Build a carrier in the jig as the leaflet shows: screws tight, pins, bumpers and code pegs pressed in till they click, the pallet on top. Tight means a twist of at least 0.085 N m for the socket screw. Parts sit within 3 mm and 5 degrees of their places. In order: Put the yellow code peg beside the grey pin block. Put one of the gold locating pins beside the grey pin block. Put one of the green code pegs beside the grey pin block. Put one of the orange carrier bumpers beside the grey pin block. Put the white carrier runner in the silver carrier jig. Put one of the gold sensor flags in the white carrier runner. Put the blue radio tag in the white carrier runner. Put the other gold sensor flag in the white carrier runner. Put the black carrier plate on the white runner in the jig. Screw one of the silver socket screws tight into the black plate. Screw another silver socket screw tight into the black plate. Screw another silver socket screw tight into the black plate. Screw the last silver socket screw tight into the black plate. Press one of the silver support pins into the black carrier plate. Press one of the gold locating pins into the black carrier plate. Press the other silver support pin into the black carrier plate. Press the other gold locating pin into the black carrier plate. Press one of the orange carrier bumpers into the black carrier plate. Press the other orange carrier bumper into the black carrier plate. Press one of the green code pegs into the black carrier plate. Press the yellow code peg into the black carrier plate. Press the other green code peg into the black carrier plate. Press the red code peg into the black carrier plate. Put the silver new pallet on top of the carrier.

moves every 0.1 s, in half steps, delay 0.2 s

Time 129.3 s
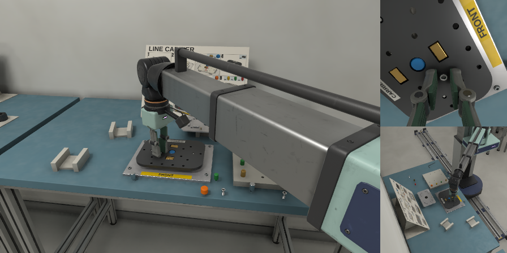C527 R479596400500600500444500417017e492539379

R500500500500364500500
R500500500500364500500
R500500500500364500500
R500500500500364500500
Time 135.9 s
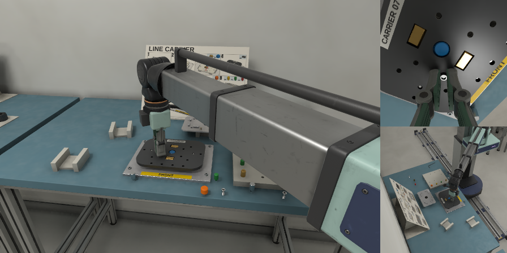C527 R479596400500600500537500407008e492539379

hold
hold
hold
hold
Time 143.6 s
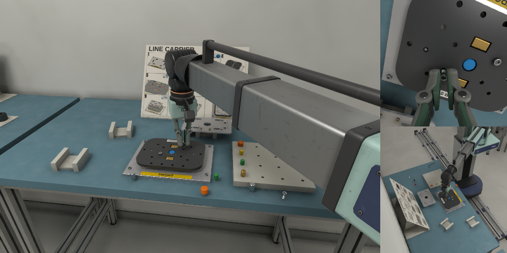C527 R496593407501600500403500475008e507536385

hold
hold
hold
R500504500499546502500
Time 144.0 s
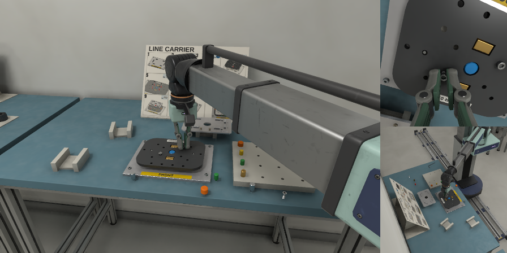C527 R496595407500600500403500475008e507538385

R500504500500594500500
R500504500500630500500
R500504500500642500500
R498504499500646500500
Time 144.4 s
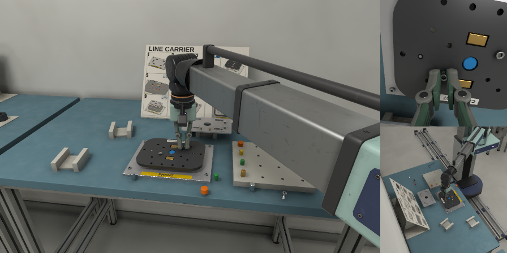C527 R496595407500600500400500505008e507538385

R498504499500646500500
R498504499500646500500
R498504499500646500500
R498504499500648500500
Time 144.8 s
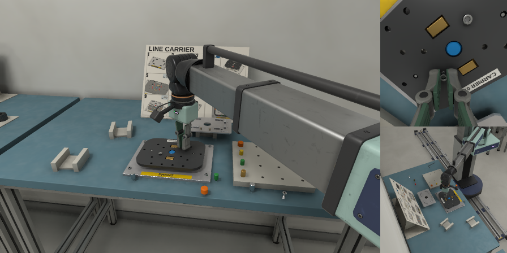C527 R496595407500600500436500577008e507538385

R498504499500648500500
R498504499500648500500
R497504501500646500500
R497504501500646500500
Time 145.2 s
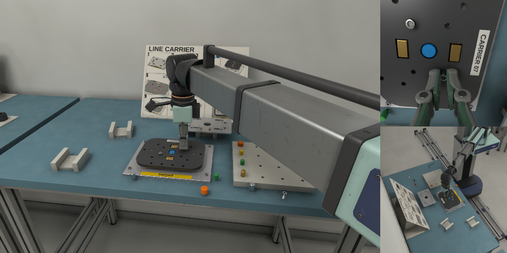C527 R496595407500600500514500599008e507538385

R497504501500646500500
R497504501500646500500
R499504502500648500500
R499504502500648500500
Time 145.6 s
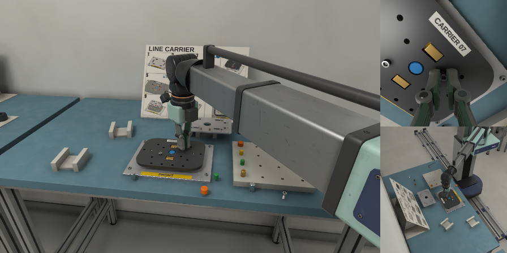C527 R496595407500600500583500556008e507539385

R499504502500648500500
R499504502500646500500
R499504502500646500500
R499504502500646500500
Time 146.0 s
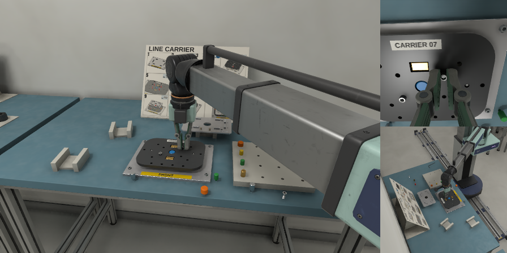C527 R496595407500600500599500486008e507539385

R499504502500648500500
R499504502500648500500
R500504500500648500500
R502504501500646500500
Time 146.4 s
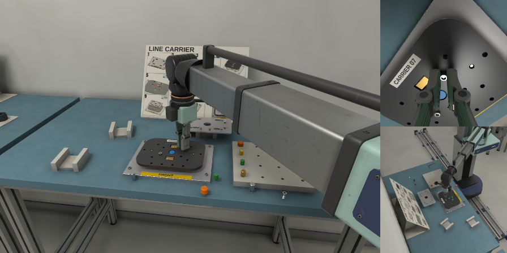C527 R496595407500600500547500412008e507539385

R502504501500646500500
R502504501500646500500
R500504500500640500500
R500504500500600500500
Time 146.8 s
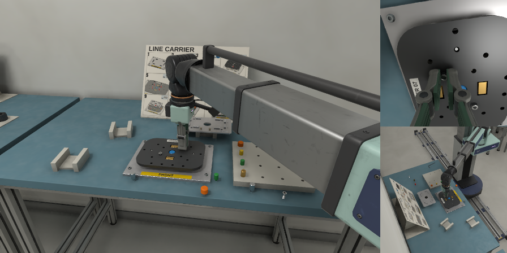C527 R496595407500600500466500406008e507539385

R500504500500556500500
hold
hold
hold
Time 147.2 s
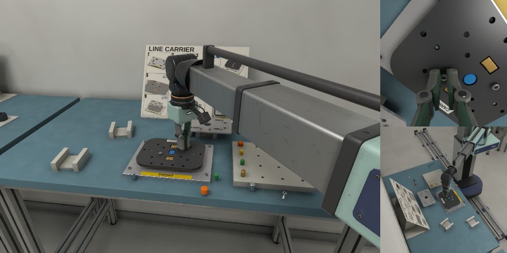C527 R496595407500600500423500437008e507539385

hold
R500504500500498500514
R500504500500496500509
R501504498500494500500
R501506498500486500500
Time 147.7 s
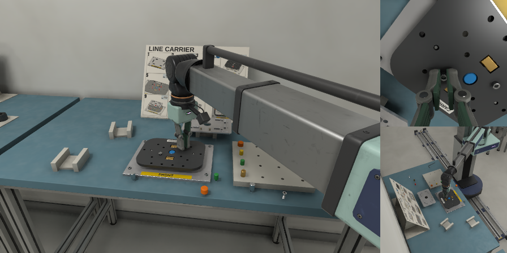C527 R496595407500600500422500438008e507539385

R501502498500450500500
R500502500500408500500
R500500500500374500500
R500500500500360500500
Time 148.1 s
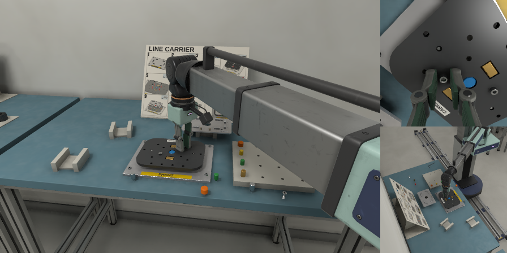C527 R496596407500600500433500426017e507539385

R500500500500356500500
R500500500500356500500
R500500500500356500500
R500500500500356500500
